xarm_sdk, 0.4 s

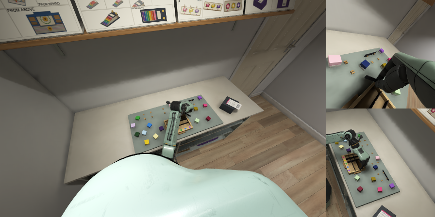R 486 -443 82, 4 -11 -99, 24 -96 11, 0, tips 19 45 149, 23 61 150, 8 55 75, -14 52 67. Base. Camera 96 -35 826, 54 -28 -79, -46 -89 0
arm.set_servo_cartesian([486.1, -442.6, 81.8, 173.6, -0.5, 14.3])
arm.set_gripper_position(0)
arm.move_thumb(19.2, 44.9, 148.9)
arm.move_index(22.5, 61.0, 150.0)
arm.move_middle(8.3, 54.6, 75.3)
arm.move_ring(-13.5, 51.5, 66.9)
base.move(0.0, 0.0, 0.0)

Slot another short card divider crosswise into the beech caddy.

arm.set_servo_cartesian([465.2, -404.1, 81.4, 174.1, 0.1, -2.8])
arm.move_thumb(20.4, 53.1, 146.7)
arm.move_index(23.1, 57.0, 148.7)
arm.move_middle(8.3, 54.6, 75.2)
arm.move_ring(-13.5, 50.8, 67.5)
base.move(-0.1, 0.0, 0.0)
